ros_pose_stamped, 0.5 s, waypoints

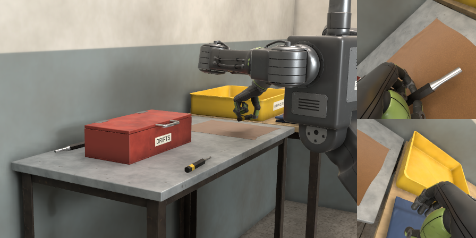R 374 -408 165, 0 0 -100, 100 0 0, 32, tips 15 23 124, 21 70 126, 4 70 125, -12 71 122, -27 73 109. L 433 -139 43, -4 0 -100, -97 -22 4, 3, tips 17 -33 106, 18 -58 107, 7 -45 63, -10 -43 56, -22 -42 51. Base. Camera -714 1367 383, 69 -70 -18, -71 -71 1
right_pose: {position: {x: 0.3745, y: -0.4076, z: 0.1652}, orientation: {x: -0.707, y: -0.707, z: 0.001, w: 0.001}}
right_gripper: {position: 0.0321}
right_thumb: {thumb_x: 0.0151, thumb_y: 0.0231, thumb_z: 0.1242}
right_index: {index_x: 0.0210, index_y: 0.0703, index_z: 0.1256}
right_middle: {middle_x: 0.0040, middle_y: 0.0701, middle_z: 0.1254}
right_ring: {ring_x: -0.0124, ring_y: 0.0712, ring_z: 0.1218}
right_little: {little_x: -0.0273, little_y: 0.0733, little_z: 0.1094}
left_pose: {position: {x: 0.4330, y: -0.1392, z: 0.0434}, orientation: {x: 0.782, y: -0.623, z: -0.016, w: 0.012}}
left_gripper: {position: 0.0034}
left_thumb: {thumb_x: 0.0172, thumb_y: -0.0331, thumb_z: 0.1063}
left_index: {index_x: 0.0184, index_y: -0.0585, index_z: 0.1074}
left_middle: {middle_x: 0.0066, middle_y: -0.0446, middle_z: 0.0630}
left_ring: {ring_x: -0.0098, ring_y: -0.0428, ring_z: 0.0558}
left_little: {little_x: -0.0220, little_y: -0.0421, little_z: 0.0507}
base: {forward: 0.0000, left: 0.0000, turn_left: 0.000}

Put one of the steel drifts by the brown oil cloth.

right_pose: {position: {x: 0.3748, y: -0.4072, z: 0.1655}, orientation: {x: -0.707, y: -0.707, z: 0.001, w: 0.000}}
right_thumb: {thumb_x: 0.0151, thumb_y: 0.0225, thumb_z: 0.1245}
right_index: {index_x: 0.0210, index_y: 0.0698, index_z: 0.1257}
right_ring: {ring_x: -0.0125, ring_y: 0.0714, ring_z: 0.1218}
right_little: {little_x: -0.0272, little_y: 0.0732, little_z: 0.1094}
left_pose: {position: {x: 0.4330, y: -0.1478, z: -0.0010}, orientation: {x: 0.782, y: -0.624, z: -0.012, w: 0.012}}
left_gripper: {position: 0.0000}
left_thumb: {thumb_x: 0.0183, thumb_y: -0.0468, thumb_z: 0.0976}
left_index: {index_x: 0.0215, index_y: -0.0450, index_z: 0.1001}
left_middle: {middle_x: 0.0066, middle_y: -0.0447, middle_z: 0.0630}
left_ring: {ring_x: -0.0099, ring_y: -0.0421, ring_z: 0.0562}
left_little: {little_x: -0.0215, little_y: -0.0417, little_z: 0.0509}
base: {forward: 0.0000, left: 0.0001, turn_left: 0.000}
